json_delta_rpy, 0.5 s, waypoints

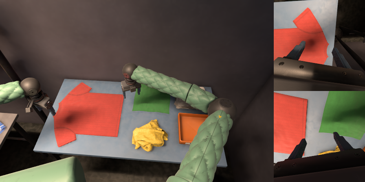R 804 -72 142, 0 0 -100, 41 -91 0, 82. L 605 383 193, 0 0 -100, 26 96 0, 82. Base. Camera 57 -187 1097, 63 7 -77, 10 -100 -1

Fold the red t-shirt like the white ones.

{"right": {"position": {"x": -65.0, "y": 25.3, "z": -27.0}, "rotation": {"roll": -0.2, "pitch": 0.0, "yaw": 19.6}, "grip": 0.63}, "left": {"position": {"x": -26.6, "y": -26.4, "z": -42.1}, "rotation": {"roll": 0.0, "pitch": -0.1, "yaw": -13.0}, "grip": 0.63}}
